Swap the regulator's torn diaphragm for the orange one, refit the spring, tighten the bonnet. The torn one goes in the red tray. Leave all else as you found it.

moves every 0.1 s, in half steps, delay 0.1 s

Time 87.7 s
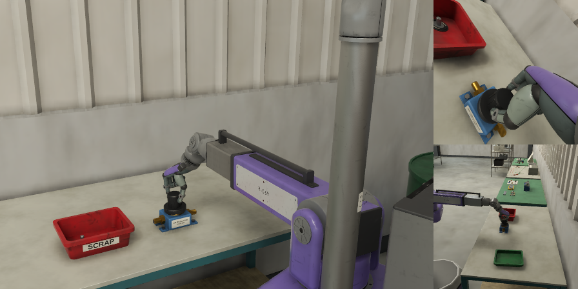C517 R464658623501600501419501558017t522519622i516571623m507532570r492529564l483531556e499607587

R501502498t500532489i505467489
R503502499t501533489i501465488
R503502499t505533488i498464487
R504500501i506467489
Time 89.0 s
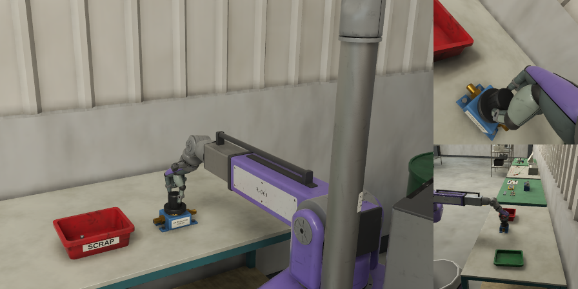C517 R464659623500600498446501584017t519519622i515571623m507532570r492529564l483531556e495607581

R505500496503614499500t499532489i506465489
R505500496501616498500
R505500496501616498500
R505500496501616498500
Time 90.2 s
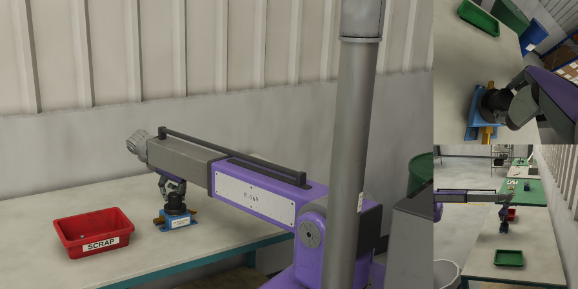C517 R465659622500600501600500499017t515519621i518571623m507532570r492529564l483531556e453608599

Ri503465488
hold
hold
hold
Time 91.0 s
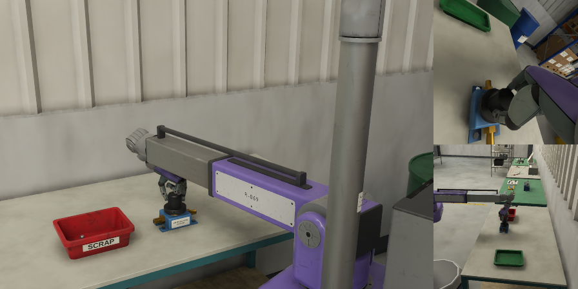C517 R464659622500600500600500496020t517518622i514574623m507532570r492529565l483531556e453608600

R501498498498478499500t499499500i500499500r500500499
R503498499500462500500t499499500i500499500
R502498501502434501500t499495500i500503500m500500501r500500501
R502498501502410501500t500494500i501508500m500500506r499501505l500500502
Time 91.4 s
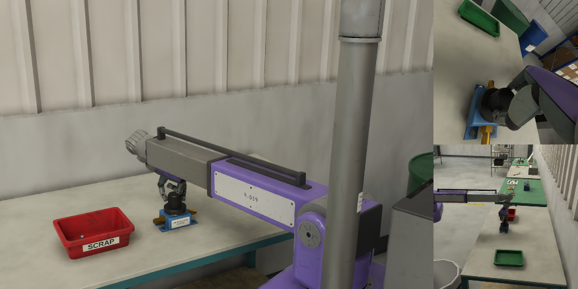C517 R464659622500600500598500521023t516516622i514576623m507532570r492528564l483531556e455608594

R501498498500394500500t499496500i501509500m500502511r499501505l500500508
R501496498500388500500i501505500m500502509r499503507l499501511
R501498498502388501500i500501500m500503509r500501508l500500506
R501498498502388501500m499503507r500501507
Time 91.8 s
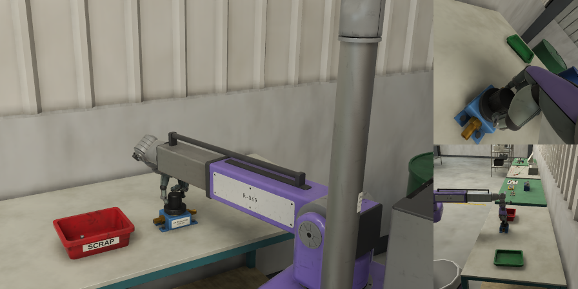C517 R464659623500600499559501581031t515512622i515583623m507534581r491531573l482531565e467608579

R501498498502390501500l500501502
R502498501501388503500l500501505
R501498498501390503500
R503498499501390503500
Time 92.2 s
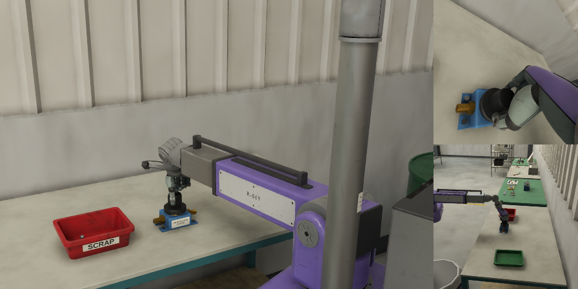C517 R464659622501600499498501600032t515512622i515583623m506536586r492531577l482532568e481608575

R503496499501388503500
R502496501501388503500
R502496501501390503500
R500498500499390504500
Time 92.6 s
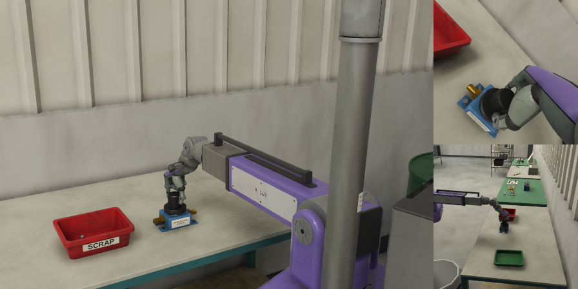C517 R464659622502600500425501566032t515512622i515583623m506536586r492531578l482532570e498607585

R500498500498388503500
R501498498498388503500
R501498498499390502500
R501496498497390501500
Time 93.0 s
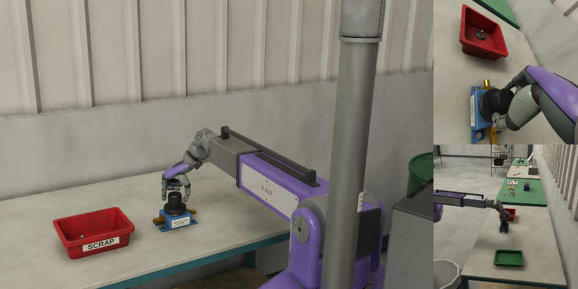C517 R464659622501600501400501498032t515512622i515583623m506536586r492531578l482532570e501608603

R503496499497388501500
R503496499497388501500
R501498498497388501500
R501498498496392499500
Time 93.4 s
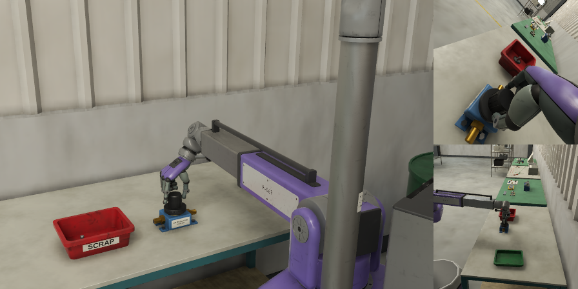C517 R464659622500600502428501430032t515512622i515583623m506536586r492531578l482532570e492608620

R501496498497414498500t500504500i500496500
R503496499498442499500t500507500i500492500
Rt500510500i500490500
R501498498498496499500t500509500i500490500
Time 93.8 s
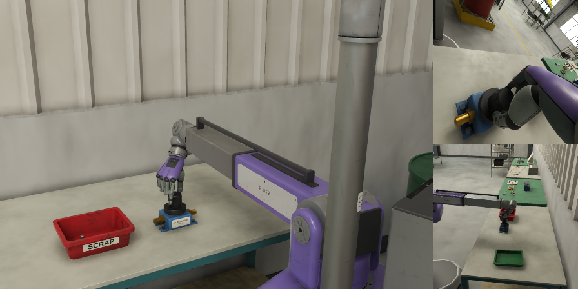C517 R464659622500600501465501407023t515517622i515576623m506536586r492531578l482532570e482608626

R501498498498514499500t500498500i500498500
R501498498498530499500t501511497i501487498m500499498r500500497l500500499
R501498498500560500500t503525493i503474494m501498496r500499496l501499497
R501498498500590500500t504532490i504468491r500499496l501499496
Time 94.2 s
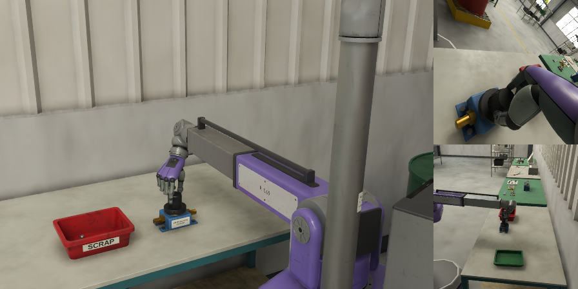C517 R464659622501600500447500415021t514518622i515572623m506536585r492531576l482532568e486608625

R503498499502608501500m500498496r500499496l502499496
R502498501502612501500t504535487i505466489m500498496r500499496l502500496
R502498501502614501500t505535487m500498496r500499496l501500496
R502498501501612503500m500499496r500499496l501499496
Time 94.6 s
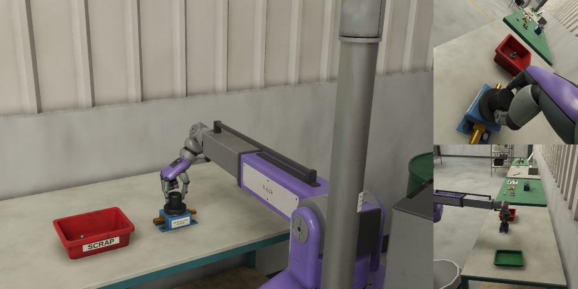C517 R464659622501600500404501472017t511520621i520572623m507533580r492529572l484531563e499608611

R501498498502614501500t509534488i500465489m500499496r500499496l500499496
R502498497502612501500t511534488i498465488m500499496r500499496l500500497
R502498497503612499500t512534487m500499496r500499496
R503498499503612499500t510533488i503466489m500499496r500500496l500501499
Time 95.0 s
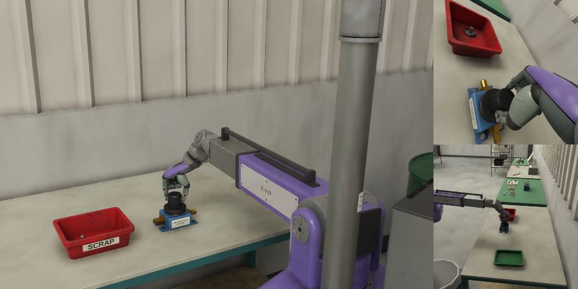C517 R464659623500600499411501546017t512520622i518572623m507532575r492528568l483530558e501608591

R501498498503612499500
R502498497502612501500t509532489i502467490m500500497r500500497l500501499
R502498497503610499500t506531489i504469491r500500497
R502498497501612498500m500501498
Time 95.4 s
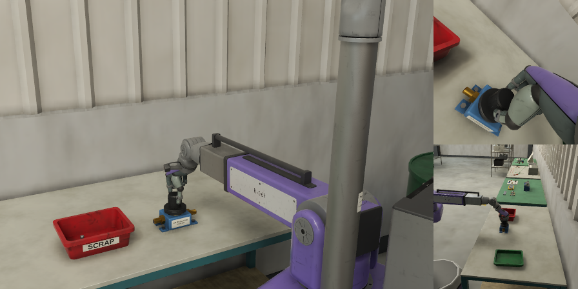C517 R464659623500600499467501594017t516520622i518573623m507532571r492528565l483531557e491608577

R499498497501612498500i501468490r500501498
R499498497501614498500
R501498498501612498500
R501498498501612498500
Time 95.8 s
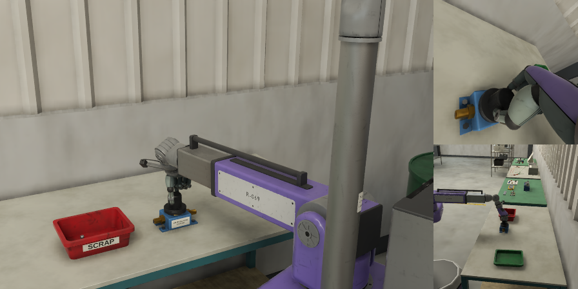C517 R464659623499600499539501592017t517520622i514573623m507532570r492529564l483531556e474608576

R501498498499614497500t504532489i506467491
R499498497499614497500
R499498497499612497500t503533488i505466490
R497498501499608497500t507533488i498464488
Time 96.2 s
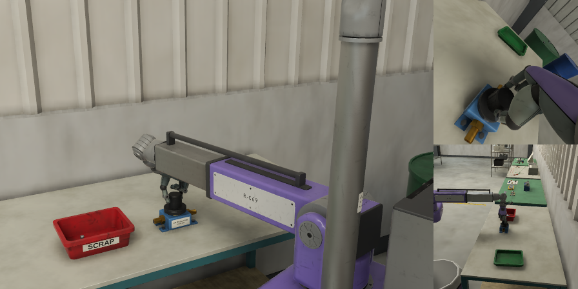C517 R465659622499600500588501548016t513520621i525572624m507532570r492529564l483531556e461608585

R499498502498590499500t511533488i496463487
R501498498498564499500t510533488i501464488
R501496498498536499500t506532489i505467491
Rt505530490i504468491
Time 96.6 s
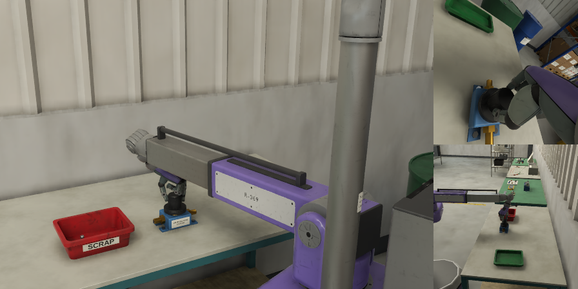C517 R464659622500600501600500494017t518520622i516573623m507532570r492529564l483531556e453608600

hold
Rt503529490i505469492
hold
R503498499500500500500t503528491
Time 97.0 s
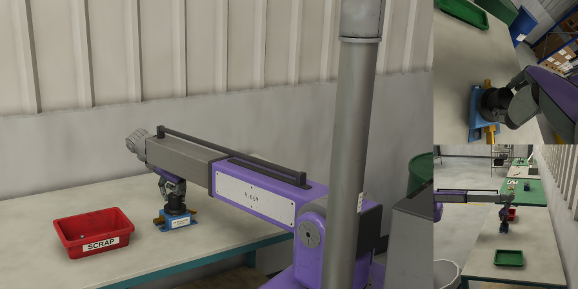C517 R464659622500600500600500492017t518520622i515573623m507532570r492529564l483531556e453608601

Ri504470492
hold
hold
R502498501500496500500t501526492i503473493
R501498503498492499500t500512497i501488498
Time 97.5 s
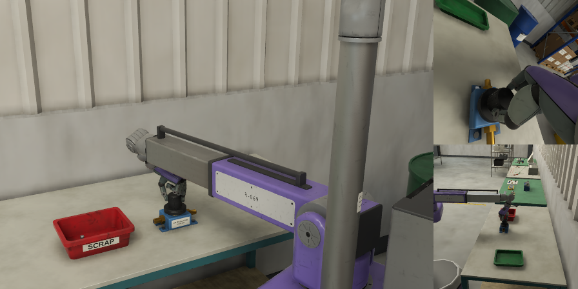C517 R464659622500600500600500492017t519520622i515572623m507532570r492529564l483531556e453608601

R502498501498490499500t500499500i501500500r500500501
R502498501500488500500i501501500r500499500
R502496501500478500500t500499500r500500499
R502496501500462500500t500499500i501500500r500500499
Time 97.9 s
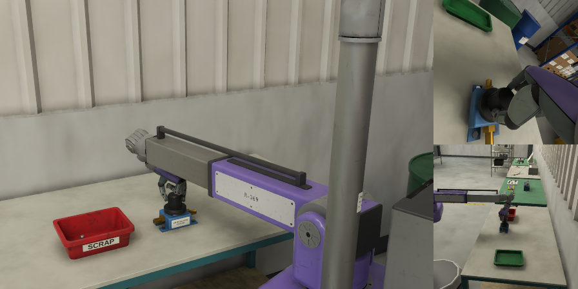C517 R464659622500600500600500498020t519518622i515575623m507532570r492529565l483531557e453608600

R503498499500434500500t500499500i500501500m500500501r500501500
R503498499502410501500t499495500i500505500m500500504r500500503l500500502
R501498498502394501500t498494500i500508500m500502509r500499505l500500504
R501498498502390501500t497496500i500506500m500502511r499501510l500500509
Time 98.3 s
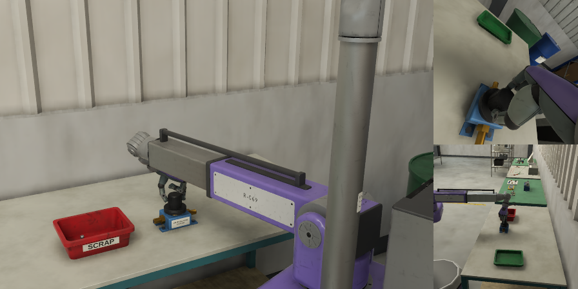C517 R464659623500600499589501545025t518515622i515578623m507532572r492529566l483531558e460608586

R501498498502390501500m500503510l499501507
R501498498502388501500t498500500m500502508r499503507l499501507
R501498498502390501500l500501506
R503498499502388501500m499501503r500501502
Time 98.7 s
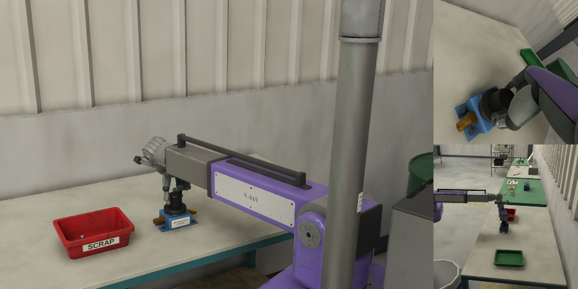C517 R464659622501600499535501594031t516512622i515583623m507535585r491531576l482532566e476608576

R501498498501388503500r500500501l500500503
R501498498501388503500
R500498500501388503500
R502498501501390503500
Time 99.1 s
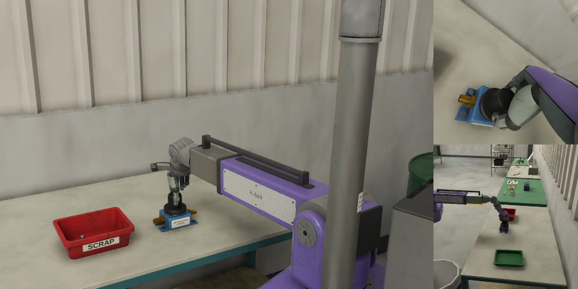C517 R464659622502600499462501592032t515512622i515583623m506536586r491531578l482532570e493608578

R502498501499390504500
R503498499499388504500
R501498498498388503500
R501498498499388502500
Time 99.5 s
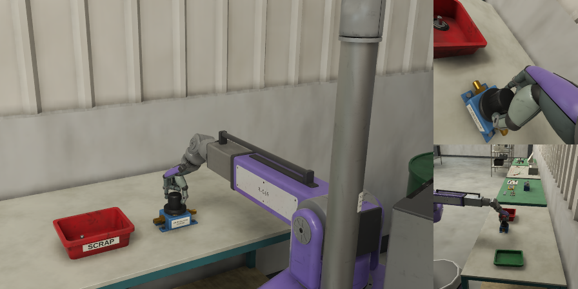C517 R464659622501600501409501542032t515512622i515583623m506536586r491531578l482532570e502608593

R500496500499390502500
R501496498497390501500
R501498498497388501500
R501498498497388501500
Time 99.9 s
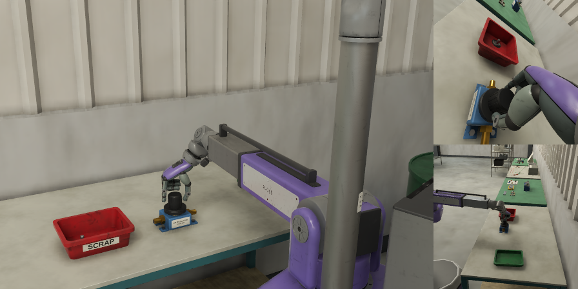C517 R464659622501600502405501470032t515512622i515583623m506536586r491531578l482532570e498608612

R501498498496388499500
R501496498496392499500t500501500i500499500
R501496498496414499500t500505500i500495500
R501496498498442499500t500508500i500492500
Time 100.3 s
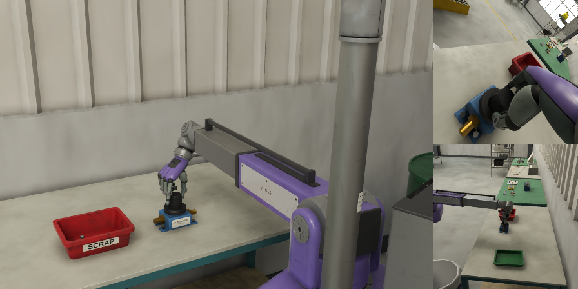C517 R464659622500600501449501414031t515513622i515582623m506536586r491531578l482532570e485608625

R503496499498474499500t500510500i500490500
R501498498498498499500t500508500i500489500
R501498498498516499500t499494500i499498500
R501498498500530500500t500507498i501487498m500500499r500500498l501500499
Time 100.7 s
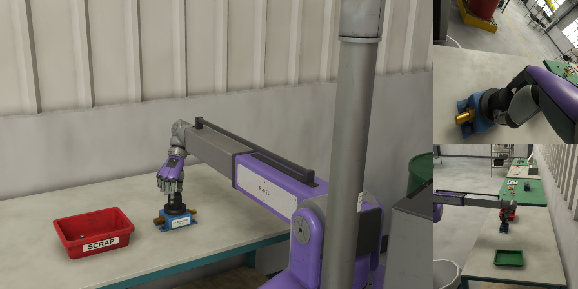C517 R464659622500600500463500407021t515519623i515574623m506536586r491531578l482532570e483608626

R501498498500560500500t502522493i503475494m501498496r500499496l501499497
R500498500500590500500t503532489i505465489l502499496
R502498501500608500500m501498496r500499496l502499496
R502498501502612501500t504533488i505464488m500498496r500499496l502500496
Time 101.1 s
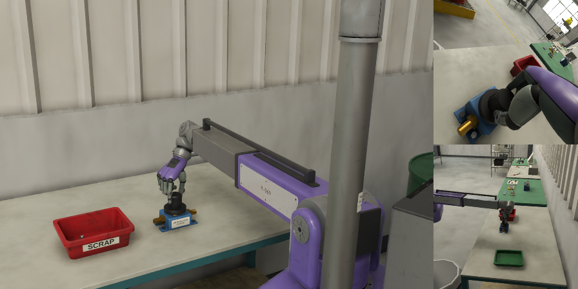C517 R464659622501600500426501432019t515519622i515571623m507534583r492530575l483531566e493608619

R502498501502612501500m500498496r500499496l501499496
R503498499502614501500m500499496r500499496l501499496
R503498499502612501500m500499496r500499496l500499496
R504498498502614501500m500499496r500499496
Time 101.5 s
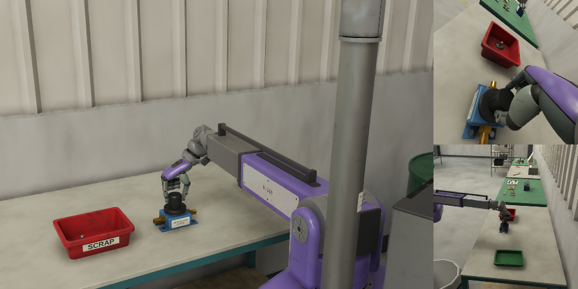C517 R464659622501600499400501501017t512519621i518571623m507532578r492529571l484530561e502608601

R504498498502612501500t507533489m500499496r500499496
R504498498502612501500t508532489m500499496r500499496l501501499
R504498498503612499500
R504498498503612499500t508531489i502465488m500500497r500500497l500501499
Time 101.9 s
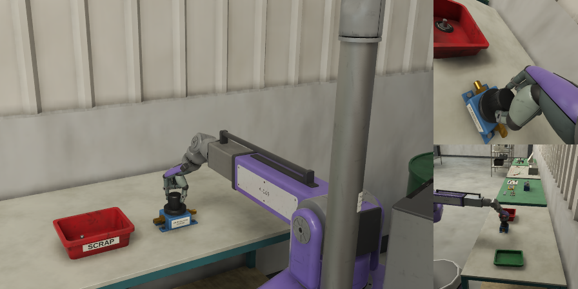C517 R464659623500600499428501569016t513520621i519572623m507531574r492528567l484530558e497608583

R502498497501612498500
R502498497501612498500
R502498497501612498500t505530490i505466490m500501498r500500497
R502498497501612498500
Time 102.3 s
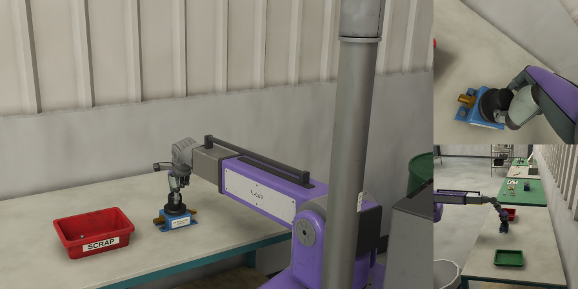C517 R464659623500600499485501599017t516519622i515572623m507531571r492528566l483531557e487608576

R502498497501614498500
R502498497501614498500t503529491i506468491r500501498l501500500
R501498496499612497500t502527491i505469491
R499498497499612497500t502526492i503470492
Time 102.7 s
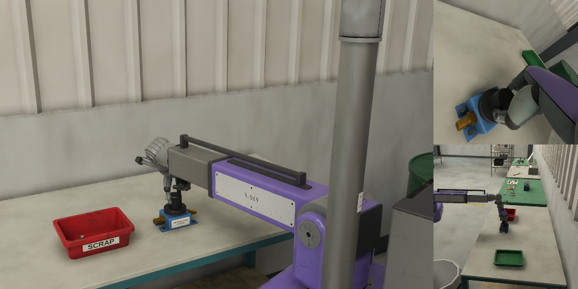C517 R465659622499600500564501577017t516519622i520571623m507532570r492528564l483531557e465608581

R498498499499612497500t505526492
R499498497499610497500
R499498497498590499500i505471492
R499498497498568499500t502525492
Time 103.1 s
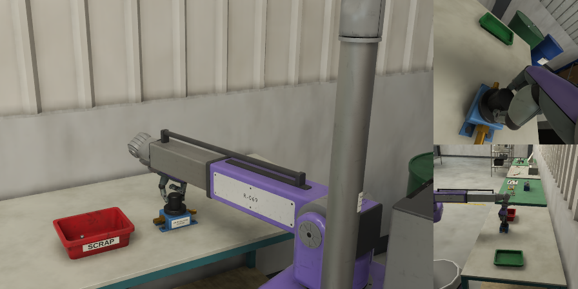C517 R465659622499600501599500515017t517519622i514572623m507532570r492529564l483531556e454608597

R501498498498538499500t502525493
Rt502526492i503469491
Rt503529491i504467490
Rt503530490i506466490
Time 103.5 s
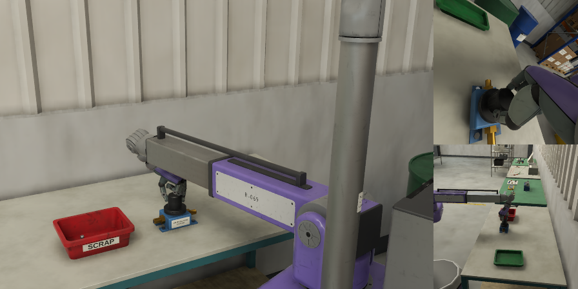C517 R465659622500600501600500492017t516519622i514571623m507532570r492529564l483531556e453608601

hold
R500496500498498499500t501516497i503483497r500500499
R500498500500494500500t500499500i500500499r500500501
R500498500500490500500i500501500r499500500
R501498498500490500500t500499500r500500499
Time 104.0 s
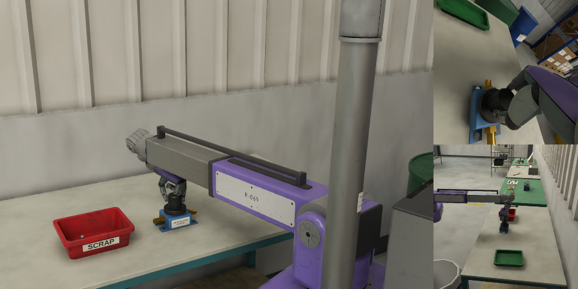C517 R465659622500600500600500494019t516518622i514574623m507532570r493529565l483531556e453608600

R501498498500484500500t500499500i500499500r500500499
R501498498500472500500t500499500i500499500
R502498501500448500500t500496500i500504500m500500501r500500501l500500501
R502498501500420500500t499494500i501508500m500500503r499501505l500500506
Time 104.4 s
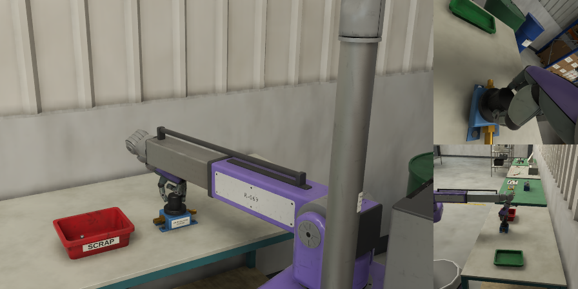C517 R464659622500600500600500509021t516517622i514575623m507532570r493529565l483531556e454608596

R503498499500400500500t499495500i501509500m500502511r499501506l500499507
R501496498500390500500t499498500i501505500m500502509l499501509
R501496498502388501500i500501500m499503509r500501503l500501505
R501498498502388501500m499503508r500501503l500501503
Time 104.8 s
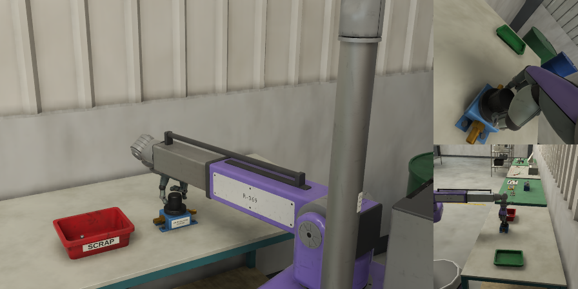C517 R464659623500600499573501568031t516512622i515584623m507534579r492530571l482530564e465608581

R501498498502390501500i500499500m500501503r500501503l500501502
R501498498502390501500m500501503r499501503l500501502
R503498499501390503500m500501502r499501503l500501502
R503498499501388503500l500501502
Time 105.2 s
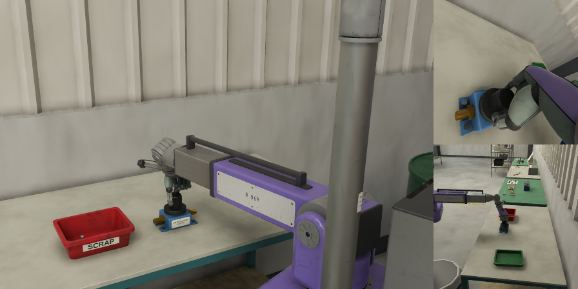C517 R464659622501600499508501600032t515512622i515583623m506536584r492531575l482532567e483608575

R502498501501388503500m500500502r500500502l500501502
R500498500501390503500m500500501l500501502
R501498498501390503500r500500501
R501498498499390504500l500500502
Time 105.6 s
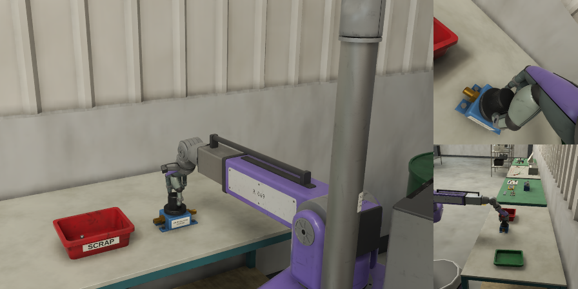C517 R464660622502600500438502578032t515512622i515583623m506536587r491531578l482533569e497608583

R501498498499388504500l500500501
R500498500498388503500
R500496500499388502500l501500501
R501496498497388501500
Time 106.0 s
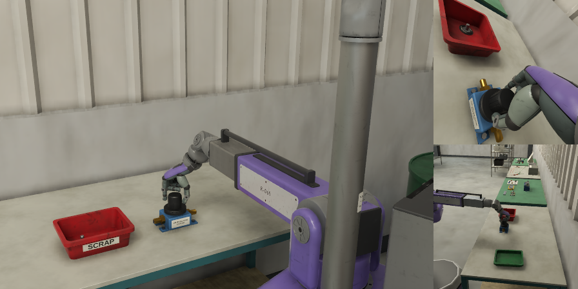C517 R464660622501600501403501525032t515512622i515583623m506536586r491531578l482533570e502608596

R501498498497388501500
R503498499497388501500l500500501
R503498499497388501500
R504496498496388499500
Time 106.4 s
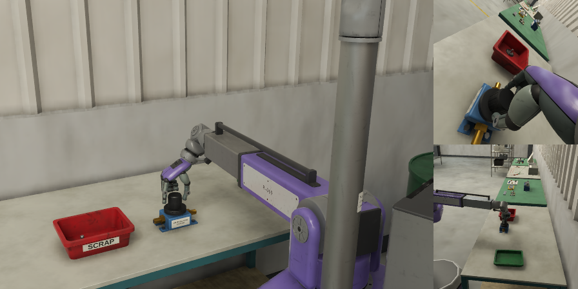C517 R464660622500600502417501445032t515512622i515583623m506536587r491531579l482532570e494608619

R501496498496402499500t500503500i500496500
R501496498496426499500t500506500i500492500
R501496498498458499500t500509500i500489500
R501496498498486499500t500509500i500489500
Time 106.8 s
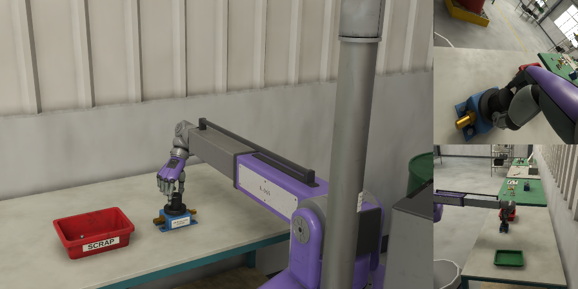C517 R464659622499600500462500408026t515516622i515577623m506536586r491531579l482532570e482608627

R501498498498508499500t500503500i500495500
R501498498500522500500t500507498i501489498m500500499r500499498l501500499
R501498498500544500500t501521494i503475495m500498496r500499496l501499496
R500498500500576500500t504532489i505466490l502499496
